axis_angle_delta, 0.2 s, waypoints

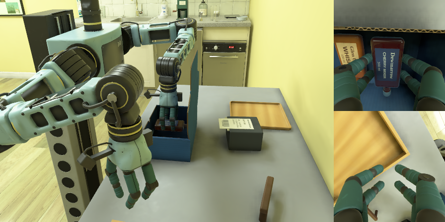R 334 -530 168, 0 0 -100, -77 64 0, 20, tips 19 -18 131, 19 18 131, -19 18 131, -19 -18 131. L 314 -14 51, 0 0 -100, -2 100 0, 49, tips 18 29 130, 19 -37 131, -19 -37 130, -19 28 131. Base. Camera 492 -935 549, -18 88 -43, 98 18 -3

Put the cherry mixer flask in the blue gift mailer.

right position: 0.0 0.0 0.0; rotation: -0.85 0.52 0.05 0.1; thumb: 0.0 0.1 0.0; index: 0.0 0.0 0.0; middle: 0.0 0.0 0.0; ring: 0.0 0.0 0.0
left position: -0.1 0.0 -2.7; rotation: -0.78 -0.61 -0.15 0.3; gripper: 3.4; thumb: 0.0 -2.5 -0.9; index: 0.0 4.3 -1.6; middle: 0.0 4.2 -1.4; ring: 0.0 -3.7 -1.7
